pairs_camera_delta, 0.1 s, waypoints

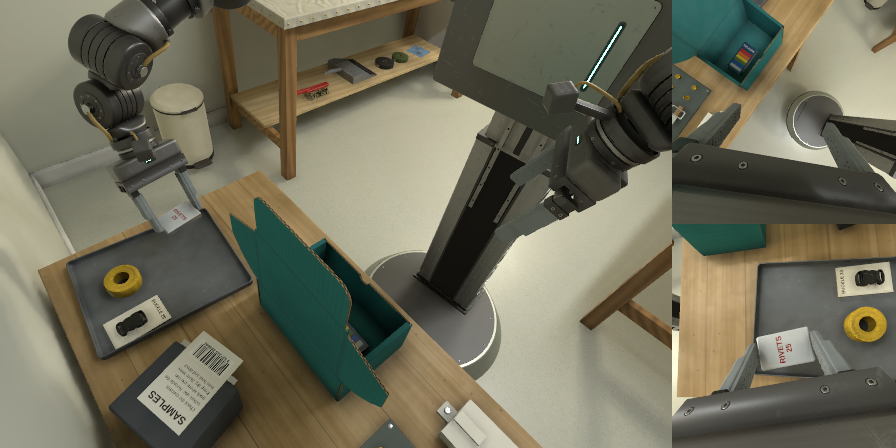R -286 -19 703, 31 84 45, -65 53 -54, 69. L 235 -29 511, -45 45 77, 44 -64 63, 110. Base. Camera 1468, 8 -65 -75

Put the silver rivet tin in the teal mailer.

R: position x=+102 y=-7 z=-28 rotation rx=+0.4 ry=+0.0 rz=-0.8 grip=-5 | L: position x=+0 y=+0 z=+0
